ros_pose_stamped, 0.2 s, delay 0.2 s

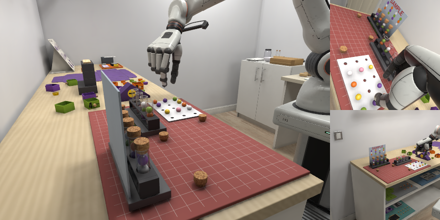R 560 -335 112, 4 1 -100, 89 45 4, 27, tips 21 33 176, 21 101 178, 9 61 105, -14 57 94, -30 55 85. Camera 1007 302 277, -52 -78 -35, -83 56 -2
pose: {position: {x: 0.5597, y: -0.3350, z: 0.1121}, orientation: {x: 0.526, y: 0.851, z: 0.013, w: 0.013}}
gripper: {position: 0.0270}
thumb: {thumb_x: 0.0209, thumb_y: 0.0327, thumb_z: 0.1764}
index: {index_x: 0.0211, index_y: 0.1006, index_z: 0.1777}
middle: {middle_x: 0.0089, middle_y: 0.0613, middle_z: 0.1047}
ring: {ring_x: -0.0143, ring_y: 0.0568, ring_z: 0.0939}
little: {little_x: -0.0302, little_y: 0.0553, little_z: 0.0845}

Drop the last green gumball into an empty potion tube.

pose: {position: {x: 0.5129, y: -0.3635, z: 0.0702}, orientation: {x: 0.525, y: 0.851, z: 0.010, w: 0.007}}
thumb: {thumb_x: 0.0211, thumb_y: 0.0327, thumb_z: 0.1764}
index: {index_x: 0.0208, index_y: 0.0997, index_z: 0.1776}
middle: {middle_x: 0.0088, middle_y: 0.0617, middle_z: 0.1052}
ring: {ring_x: -0.0144, ring_y: 0.0566, ring_z: 0.0941}
little: {little_x: -0.0298, little_y: 0.0552, little_z: 0.0844}
